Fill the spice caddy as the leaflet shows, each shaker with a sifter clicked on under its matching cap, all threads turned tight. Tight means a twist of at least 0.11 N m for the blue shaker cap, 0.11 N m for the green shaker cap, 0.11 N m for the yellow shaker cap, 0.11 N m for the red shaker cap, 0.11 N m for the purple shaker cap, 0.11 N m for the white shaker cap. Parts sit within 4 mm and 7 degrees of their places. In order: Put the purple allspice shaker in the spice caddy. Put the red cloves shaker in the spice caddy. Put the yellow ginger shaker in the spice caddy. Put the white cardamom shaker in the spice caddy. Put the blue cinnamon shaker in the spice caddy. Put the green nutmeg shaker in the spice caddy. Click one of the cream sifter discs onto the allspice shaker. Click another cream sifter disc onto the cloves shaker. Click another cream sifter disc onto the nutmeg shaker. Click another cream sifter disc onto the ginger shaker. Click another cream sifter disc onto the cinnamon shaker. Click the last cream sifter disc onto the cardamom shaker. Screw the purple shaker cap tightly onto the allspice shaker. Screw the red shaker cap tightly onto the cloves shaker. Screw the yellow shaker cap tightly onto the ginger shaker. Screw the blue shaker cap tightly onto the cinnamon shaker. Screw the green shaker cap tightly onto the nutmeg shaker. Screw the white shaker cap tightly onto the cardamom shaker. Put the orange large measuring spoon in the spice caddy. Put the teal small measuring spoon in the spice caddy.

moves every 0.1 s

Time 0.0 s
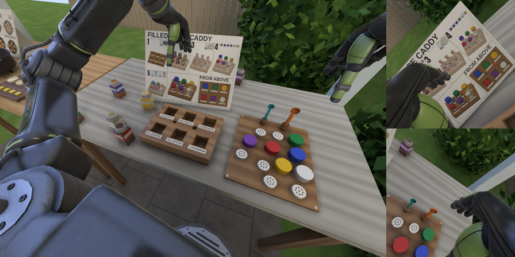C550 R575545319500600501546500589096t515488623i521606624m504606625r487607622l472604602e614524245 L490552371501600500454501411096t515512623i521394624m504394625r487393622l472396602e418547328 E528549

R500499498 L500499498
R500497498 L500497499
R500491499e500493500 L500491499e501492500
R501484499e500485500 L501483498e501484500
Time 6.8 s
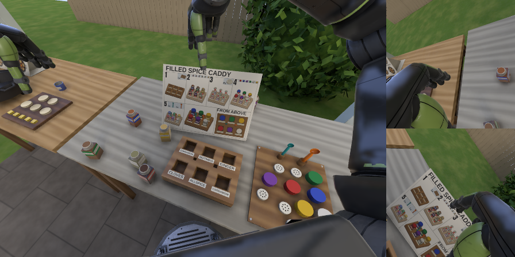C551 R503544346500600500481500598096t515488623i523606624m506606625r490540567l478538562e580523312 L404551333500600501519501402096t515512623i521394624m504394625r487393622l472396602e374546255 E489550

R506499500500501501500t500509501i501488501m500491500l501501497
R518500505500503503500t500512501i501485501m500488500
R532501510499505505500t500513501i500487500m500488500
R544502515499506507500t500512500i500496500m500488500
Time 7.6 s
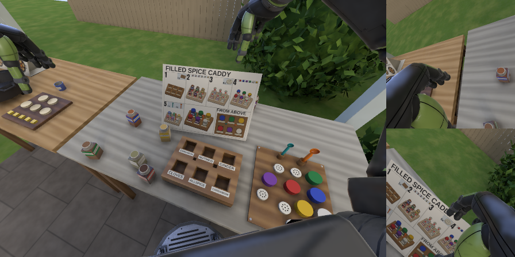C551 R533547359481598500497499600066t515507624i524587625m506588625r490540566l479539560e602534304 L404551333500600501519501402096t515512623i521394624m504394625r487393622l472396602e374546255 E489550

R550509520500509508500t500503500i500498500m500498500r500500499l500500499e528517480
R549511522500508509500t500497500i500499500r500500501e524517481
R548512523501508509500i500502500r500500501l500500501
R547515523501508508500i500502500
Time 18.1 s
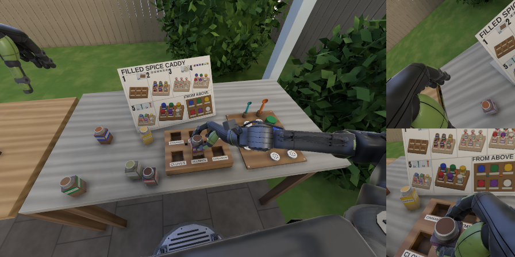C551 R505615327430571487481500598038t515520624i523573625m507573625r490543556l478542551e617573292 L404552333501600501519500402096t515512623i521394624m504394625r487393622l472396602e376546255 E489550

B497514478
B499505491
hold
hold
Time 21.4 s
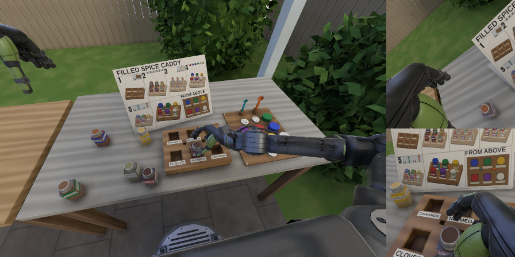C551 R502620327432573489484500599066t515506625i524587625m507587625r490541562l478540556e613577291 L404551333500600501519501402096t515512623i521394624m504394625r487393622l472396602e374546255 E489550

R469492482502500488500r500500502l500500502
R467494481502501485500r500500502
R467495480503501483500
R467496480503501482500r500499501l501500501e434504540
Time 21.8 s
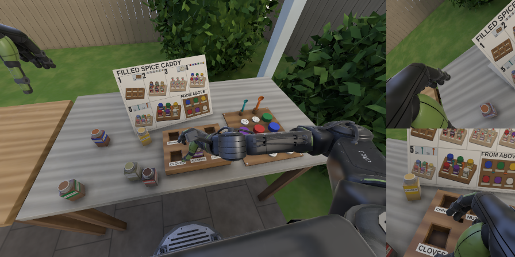C551 R489618319449585492485500599065t515507625i524587625m507587625r490541564l478539558e595582306 L404552333500600501519501402096t515512623i521394624m504394625r487393622l472396602e374546255 E489550

R467496480503501482500r500499501l501500501
R468496480503501483500
R468497480502501483500r500500501l500500501
R468498480502501482500e424491512
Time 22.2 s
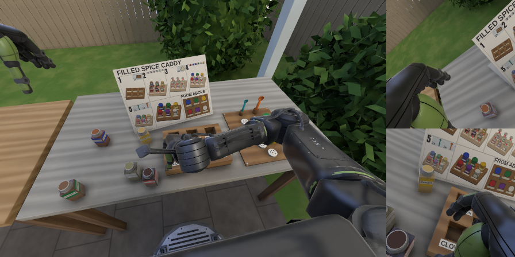C551 R476617311472596496486500599065t515507625i524587625m507587625r490540565l479539559e563582317 L404552333500600501519501402096t515512623i521394624m504394625r487393622l472396602e375546255 E489550

R467498480503501482500e424478508
R468499481503501484500e429470502
R473501483502501487500e442473496
R479502486501501490500e457486492
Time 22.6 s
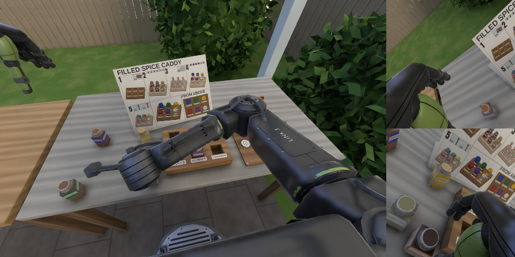C551 R464618303495600500488499599065t515507625i524587625m507587625r490541566l478539560e534572318 L404551333500600501519501402096t515512623i521394624m504394625r487393622l472396602e375546255 E489550

R489501492e477495494
R498500497500500499500e493499498
Re500500500
hold
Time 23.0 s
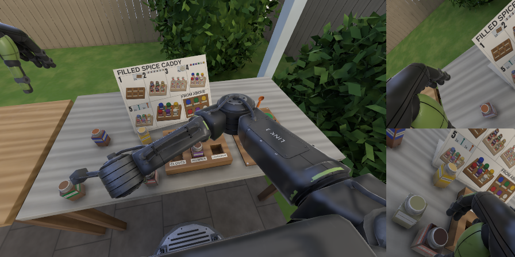C551 R461618302500600500489500599065t515507625i524587625m507587625r490541566l478539560e528570317 L405551333500600501519501402096t515512623i521394624m504394625r487393622l472396602e375546256 E489550

R501500499t500504500i499495500m500495500
R500507498
R499514498500499500500t500504500i500495500m500495500
R500518499t500504500i500495500m500495500
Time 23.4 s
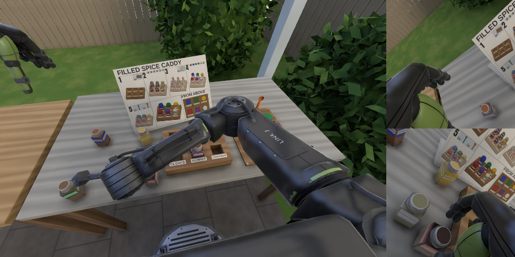C551 R460622301500600500488500599057t515511625i523582625m507582625r490541566l478539560e528572317 L404552333500600501519501402096t515512623i521394624m504394625r487393622l472396602e375546255 E489550

R501519499t500504500i500495500m500495500e502515497
R501517500t500504500i500495500m500495500e502516496
R502515499t500504500i500495500m500495500e502511497
R502508499t500504500i500495500m500495500
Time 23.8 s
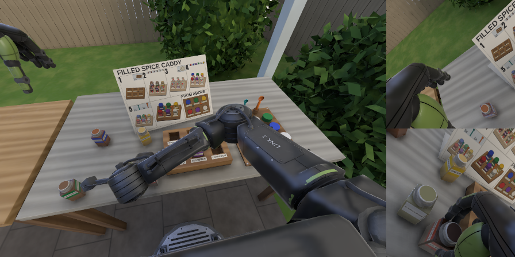C551 R460630301500600500488500599047t515515625i524576625m507576625r490541566l478539560e529578315 L404551333500600501519501402096t515512623i521394624m504394625r487393622l472396602e375546255 E489550

R501502499t500504500i500495500m500495500
Rt500504500i500501500m500495500
Rt500505499i500498499m500498499
Rt501517497i499492499m499493498r500500498l501500498
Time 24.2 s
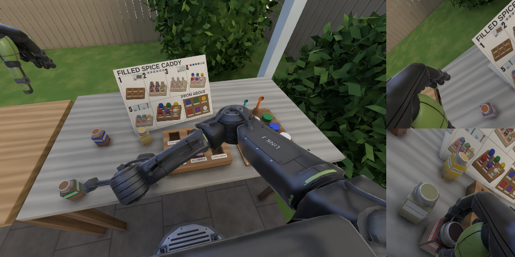C551 R460631301500600500488500599042t515517625i524574625m507573626r490541566l478539560e529578315 L404552333500600501519501402096t515512623i521394624m504394625r487393622l472396602e375546255 E489550

R501498499t502528493i499485497m499487495r500500497
R501489500t503531491i498484496m499484494l501500497
R503478502t503532491i498483496m499483494r500500497
R511468509500499500500r500500497l500500498e510480509
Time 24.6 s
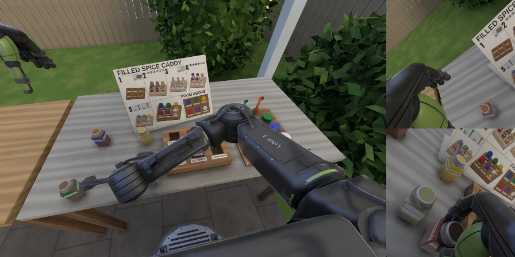C551 R461626302500600500488500599039t515519624i523572625m506572625r490540563l479539557e530576316 L404552333500600501519501402096t515512623i521394624m504394625r487393622l472396602e375546255 E489550

R520463517500498500500l500500498e521463515
R528467525500497500500t503532490i499484496r500500497l500500498e535458517
R533475531500497500500e544467513
R536485533m500485495r500501497l500501498
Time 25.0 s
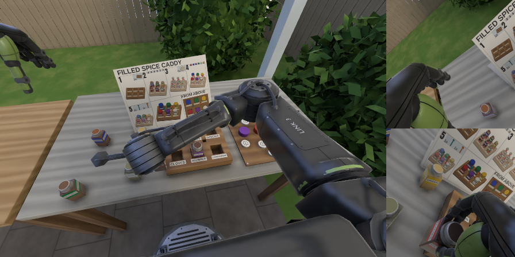C551 R471613312500600500484500599038t515519624i523572625m506572625r490540560l479540554e544561322 L404551333500600501519501402096t515512623i521394624m504394625r487393622l472396602e375546255 E489550

R535492532500498500500
R528502525500498500500
R518509516t502532490r500501498l500501498
R509508507500499500500
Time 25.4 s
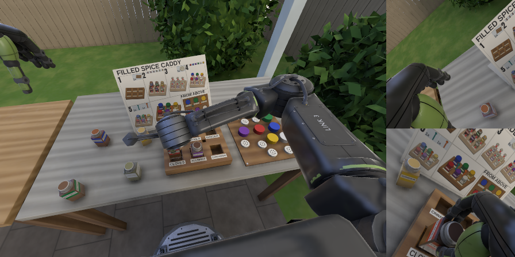C551 R482614323500600500481500598038t515519624i524572625m506572625r490541558l478541553e560561322 L404551333500600501519501402096t515512623i521394624m504394625r487393622l472396602e374546255 E489550

hold
Rr499501499l500501499
hold
R502500499
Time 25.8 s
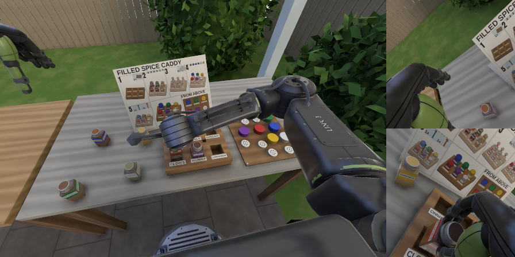C551 R483615324500600500481500598038t515519624i524572625m506572625r490542556l478542551e561561322 L404551333500600501519501402096t515512623i521394624m504394625r487393622l472396602e375546255 E489550

R501503499
R501507500499501501500
R501510499
R501511499500500501500
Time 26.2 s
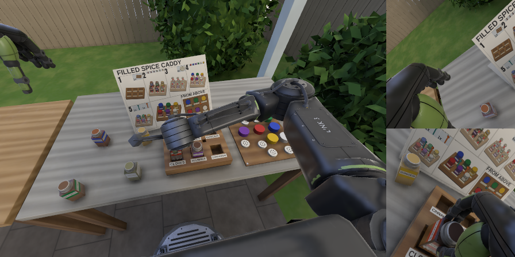C551 R483618324499600499482501598038t515519624i524572625m506572625r490542556l478542551e561563322 L404551333500600501519501402096t515512623i521394624m504394625r487393622l472396602e375546255 E489550

R501513499
R501515499500500501500e500507499
R501515499e499506499
R501513499
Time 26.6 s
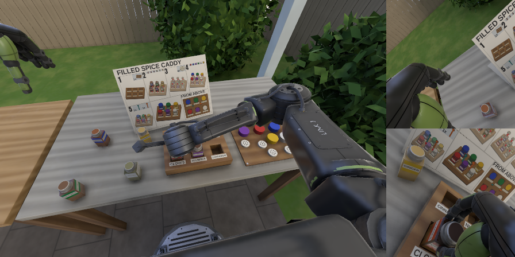C551 R483624324498600499481501598038t515519624i524572625m506572625r490542556l478542551e561566322 L404551333500600501519501402096t515512623i521394624m504394625r487393622l472396602e375546255 E489550

R501507499
hold
hold
hold
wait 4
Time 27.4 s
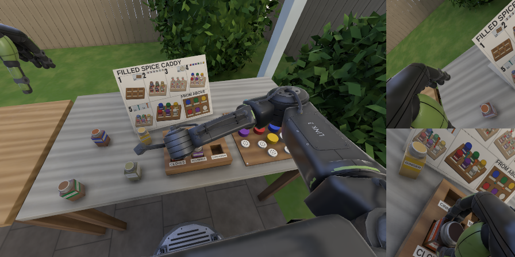C551 R483627324498600499481500598038t515519624i524572625m506572625r490542556l478542551e561568322 L404552333500600501519501402096t515512623i521394624m504394625r487393622l472396602e375546255 E489550

Rt501517497i499492499m500492498
R502497499t500499500i500499500m500499500
Rt500498500i500502500m500502500
R501497500t500496500i500504500m500504500
R501495499t500491500i500511500m500510500r500499502l500499501
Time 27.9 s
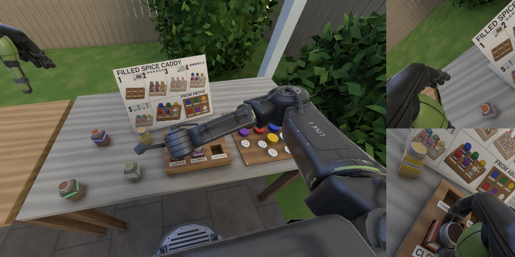C551 R483626324498600499481500598044t515516625i524574626m506575626r490542556l478542551e562567322 L404551333500600501519501402096t515512623i521394624m504394625r487393622l472396602e375546255 E489550

R501490499t500487500i500513500m500513500r501497503l501497503
R501484499t500492500i500509500m500510500r500498506l501498506
R499479501t500497500m500505500r500499504l501499504
R490479507500497500500t500501500m500501500r500500503l500500502
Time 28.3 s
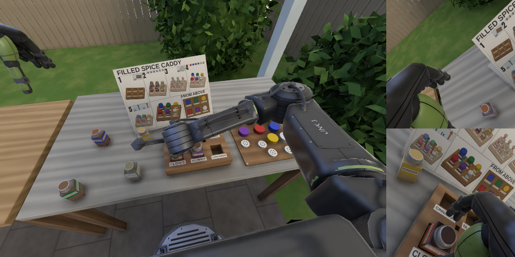C551 R482620324498600499481500598066t515506625i524586626m506587626r490540561l478540556e561564322 L404551333500600501519501402096t515512623i521394624m504394625r487393622l472396602e375546255 E489550

R478482514500493500500r500500502l500500502
R466489521500490500500r500500502e478489502
R460494526500487500500r500500502
R457498528501485500500r500500502l500500502
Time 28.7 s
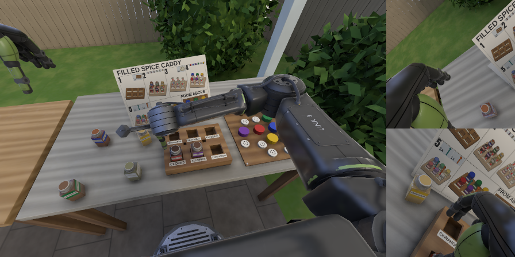C551 R469615332499600499468501595065t514507625i524586626m506587626r490540563l478540557e554560323 L404552333500600501519501402096t515512623i521394624m504394625r487393622l472396602e375546255 E489550

R457501528501485500500r500500502
R458503527501486500500r500500502
R461505526501486500500l501500501
R468506520501489501500
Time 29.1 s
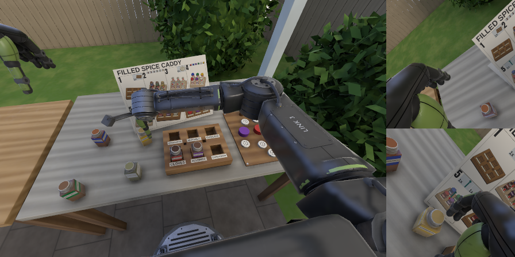C551 R451616344501600499448501586065t514507625i524586626m506587626r490540566l478540559e541561321 L404552333500600501519501402096t515512623i521394624m504394625r487393622l472396602e375546255 E489550

R478507514501493501500e480504495
R489504507e488501497
R498501502501499501500
hold
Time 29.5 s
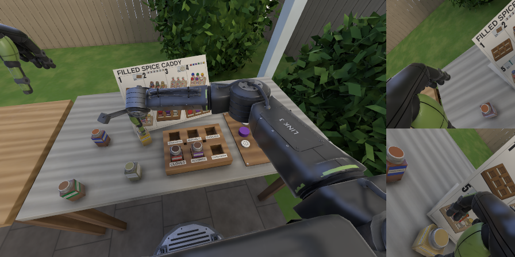C551 R444618348500600500443500582065t514507625i524586626m506587626r490540566l479540560e535562320 L404552333500600501519501402096t515512623i521394624m504394625r487393622l472396602e375546255 E489550

hold
R501507499t501504500i500496500m500495500
R501515499
R501519499i500496500m500495500
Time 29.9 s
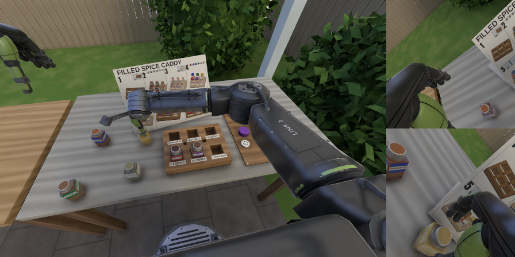C551 R444622348500600500443500582059t515509625i524583626m506583626r490540566l479540560e535564320 L404551333500600501519501402096t515512623i521394624m504394625r487393622l472396602e375546255 E489550

R502518499t500504500i500495500m500495500
R502517499m500495500
R501514499t500504500i500495500m500494500
R501508499t500504500i500495500m500494500
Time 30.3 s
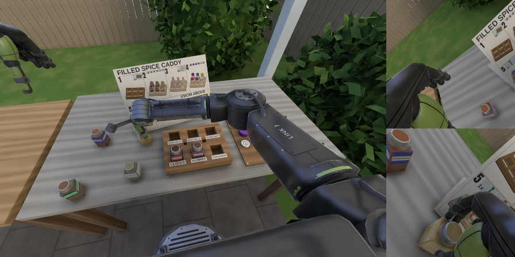C551 R444629348500600500443500582050t515513625i524578626m506577626r490540566l479540560e535569319 L404551333500600501519501402096t515512623i521394624m504394625r487393622l472396602e375546255 E489550

Rt500504500i500494500m500494500
Rt500504500i500494500m500497500
Rt500504500i500494500m500500499
Rt500501500i500499500m500498500
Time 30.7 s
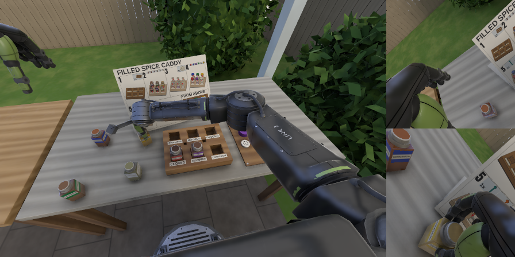C551 R444630349500600500443500582042t515516625i524573626m506573626r490540566l479540560e535569319 L404551333500600501519501402096t515512623i521394624m504394625r487393622l472396602e375546255 E489550

Rt501513498i499494499m500493498r500500499l500500499
Rt502525494i499488497m500487496r500500497l500500497
R501498499t503533490i498484495m499484494
R501489499t503531491r500500497
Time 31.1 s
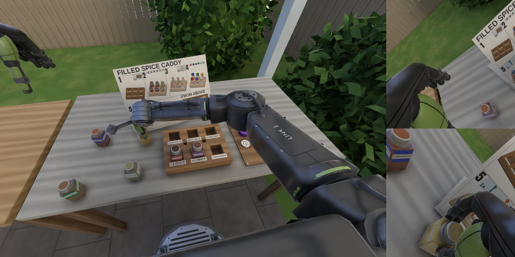C551 R444630348500600500443500582039t515518624i524572626m506572625r490540564l479540557e535569319 L404551333500600501519501402096t515512623i521394624m504394625r487393622l472396602e375546255 E489550

R504478500500501500500t503532490i498482495m499483494r500500497l501501498e501486503
R514468501500503500500t502532491l501501498
R525464502500505500500r500500497l501501498
R537469503500507500500r500500497l500500498
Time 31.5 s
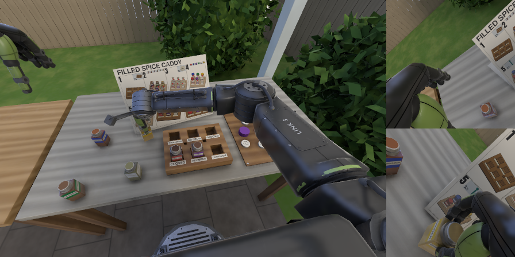C551 R450619349500600500446500584038t515518624i523571625m506571625r490540561l479541555e541562321 L404551333500600501519501402096t515512623i521394624m504394625r487393622l472396602e375546255 E489550

R545476503500508500500
R549484504500508500500i498483496r500501497l500500498e541490503
R551489504500508500500e540489501
R552493504499508500500
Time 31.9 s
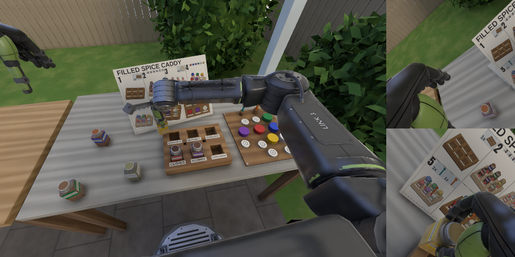C551 R469611351499600501457499590038t515518624i523571626m506571625r490541557l479541552e558557323 L404551333500600501519501402096t515512623i521394624m504394625r487393622l472396602e375546255 E489550

R552496504499507499500r499501499l500501499
R551496505500507499500
R551499504500508500500
R552501504500508500500r500502499l500500499e542500487
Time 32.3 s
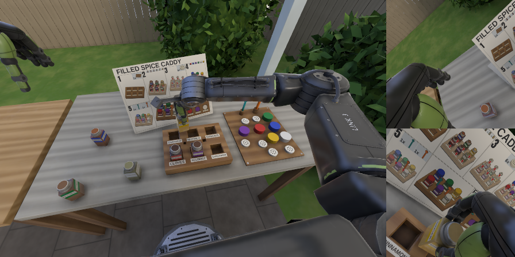C551 R491610353500600500467499594038t515518624i523571626m506571625r490541557l478542552e576556320 L404550333500600501519501402096t515512623i521394624m504394625r487393622l472396602e375546255 E489550

R552503504500508500500e540498485
R550504504500507500500e538499483
R547506503499507499500e534502483
R538505503500506500500e526503485
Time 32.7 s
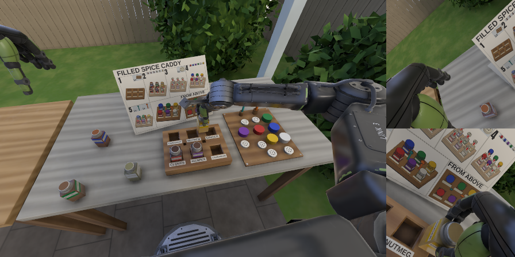C551 R512613356500600500478500598038t515518624i523571626m506571625r490543556l478541551e593558313 L404552333500600501519501402096t515512623i521394624m504394625r487393622l472396602e374547255 E489550

R528506502500504500500e517503489
R515502501
hold
hold
